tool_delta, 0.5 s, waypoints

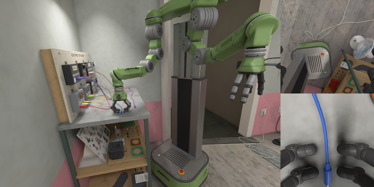R -150 351 782, 0 100 0, 100 0 7, 25, tips 18 -20 131, 18 21 131, -18 21 130, -18 -20 130. L 423 180 490, 0 100 1, -86 0 -51, 126, tips 18 74 147, 18 -74 147, -18 -74 147, -18 74 147. Base. Camera 1199, -2 28 96, 100 7 0

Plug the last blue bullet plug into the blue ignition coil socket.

R499500501500500500489t500504500i500493500m500493500r500507500 L500500500500500500500 B500500500
